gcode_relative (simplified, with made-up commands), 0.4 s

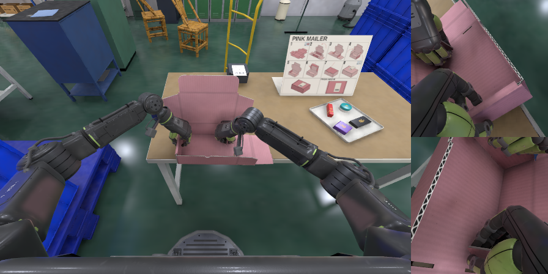R 522 -96 817, 23 -27 -94, 36 92 -18, 7, tips 16 34 124, 20 54 122, 4 59 123, -12 59 121, -27 58 109. L 492 104 838, 1 15 -99, 1 99 15, 6, tips 17 -31 124, 18 -56 123, 6 -48 68, -10 -44 55, -22 -42 51. Base. Head 0 52. Camera 97 0 1393, 61 0 -79, 0 -100 0

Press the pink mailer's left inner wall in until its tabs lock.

T1 G91 G1 X-0.2 Y-0.3 Z2.3 A0.0 B0.0 C0.0 S29.1
T1 M100 (thumb) -2.7 -7.6 0.7
T1 M100 (index) 0.4 15.0 3.1
T1 M100 (middle) 0.0 3.9 1.4
T1 M100 (ring) 0.0 3.2 1.0
T1 M100 (little) -0.5 9.4 -0.1
T2 G91 G1 X0.1 Y-0.3 Z1.2 A0.0 B0.0 C0.0 S18.9
T2 M100 (thumb) -2.2 5.2 1.0
T2 M100 (index) -3.1 -11.6 2.1
T2 M100 (middle) 1.0 4.4 7.8
T2 M100 (ring) 0.0 2.6 10.4
T2 M100 (little) 0.0 1.9 5.5
